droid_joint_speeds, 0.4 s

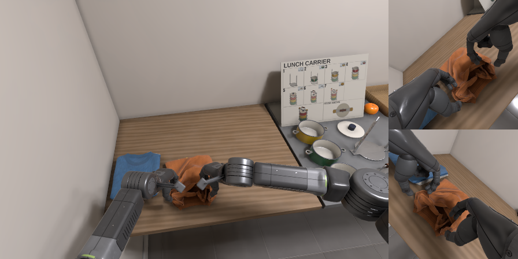R joints 91 9 -87 70 57 -65 65, 628 56 70, -4 14 -99, 99 10 -3, 35, tips 15 21 125, 24 72 125, 6 72 126, -10 40 66, -22 39 60. L joints 101 36 -104 68 104 -45 1, 655 182 71, -9 -10 -99, -88 48 3, 35, tips 15 -22 124, 24 -72 126, 7 -72 125, -10 -40 66, -22 -39 60. Torso joints 221. Base. Camera 234 210 764, 69 -20 -69, -32 -95 -4

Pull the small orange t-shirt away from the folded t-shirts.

[0.07, 0.10, 0.02, 0.19, -0.06, -0.05, 0.08, 0.63, 0.000, 0.000, 0.000, 0.000, 0.000, 0.000, 0.000, 0.000, 0.000, 0.000, 0.000, 0.000, 0.000, 0.000, 0.000, 0.09, 0.12, 0.00, 0.17, -0.08, 0.05, 0.17, 0.64, 0.000, 0.000, 0.000, 0.000, 0.000, 0.000, 0.000, 0.000, 0.000, 0.000, 0.000, 0.000, 0.000, 0.000, 0.000, 0.001, 0.000, 0.000, 0.000]
